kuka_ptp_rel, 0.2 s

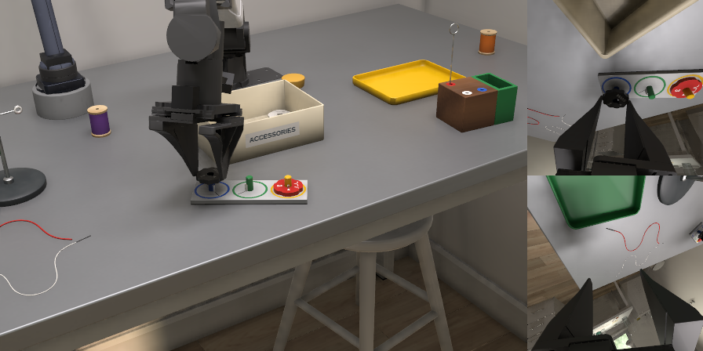R joints -24 -3 112 58 58 -26, 339 -344 115, 40 40 -83, -19 92 35, 75. L joints 30 26 91 44 85 -18, 425 83 41, 24 -25 -94, 75 66 2, 39. Camera 1210 -256 486, -78 42 -47, 49 87 -4

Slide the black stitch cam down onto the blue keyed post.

L: PTP_REL {A1 -0.01, A2 -0.01, A3 0.43, A4 -0.44, A5 0.04, A6 0.00}
L: GRIP(28.7)
